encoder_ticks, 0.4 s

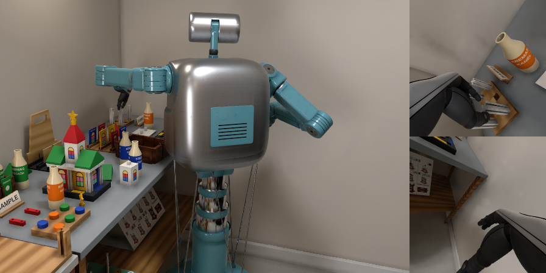R joints -44 34 24 144 31 -64 16, 249 -350 0, -9 0 -100, 100 0 -9, 96, tips 15 -12 123, 21 106 124, 4 106 125. L joints 92 34 -95 60 84 -43 -13, 690 260 118, 15 21 -97, -80 60 1, 16, tips 15 -25 124, 15 -69 126, 6 -43 74. Torso joints 319. Base. Camera -1450 645 664, 88 -36 -31, -37 -93 4
1542,2431,2317,3683,2400,1321,2231,96,15,-12,123,21,106,124,4,106,125,3093,2439,969,2727,3001,1563,1895,16,15,-25,124,15,-69,126,6,-43,74,319,0,0,2048

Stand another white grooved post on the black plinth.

1542,2431,2317,3683,2399,1321,2231,96,15,-12,123,21,106,124,4,106,125,3066,2426,970,2704,2994,1582,1893,16,15,-25,124,15,-69,126,6,-43,74,319,0,0,2048
